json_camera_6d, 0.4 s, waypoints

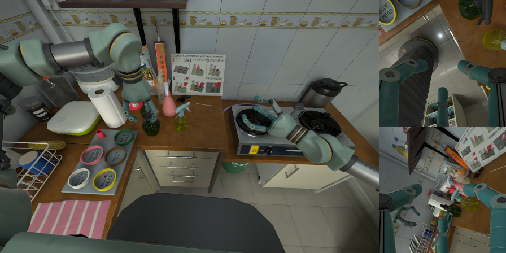R 245 -70 556, -65 -58 50, -2 67 75, 72, tips 0 -44 147, 38 22 147, -38 22 147. L -165 -42 533, 1 66 76, 4 -76 65, 54, tips 0 35 146, 30 -17 147, -30 -17 147. Base. Head 5 49. Camera 672, 0 -66 -75
{"right": {"position": [0.245, -0.070, 0.556], "rotation": [0.763, -0.471, 0.442, -0.020, 0.666, 0.746], "gripper": 0.072, "thumb": [0.000, -0.044, 0.147], "index": [0.038, 0.022, 0.147], "middle": [-0.038, 0.022, 0.147]}, "left": {"position": [-0.165, -0.042, 0.533], "rotation": [-0.999, -0.024, 0.028, 0.037, -0.755, 0.654], "gripper": 0.054, "thumb": [0.000, 0.035, 0.146], "index": [0.030, -0.017, 0.147], "middle": [-0.030, -0.017, 0.147]}, "base": [0.000, 0.000, 0.000], "head": [0.080, 0.850]}

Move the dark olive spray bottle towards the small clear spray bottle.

{"right": {"position": [0.243, -0.070, 0.555], "rotation": [0.764, -0.471, 0.441, -0.020, 0.666, 0.746], "gripper": 0.073, "thumb": [0.000, -0.045, 0.147], "index": [0.038, 0.022, 0.147], "middle": [-0.038, 0.022, 0.147]}, "left": {"position": [-0.167, -0.042, 0.533], "rotation": [-0.999, -0.023, 0.032, 0.038, -0.754, 0.655], "gripper": 0.054, "thumb": [0.000, 0.035, 0.146], "index": [0.030, -0.018, 0.147], "middle": [-0.030, -0.018, 0.147]}, "base": [0.043, -0.008, -0.105], "head": [0.071, 0.850]}
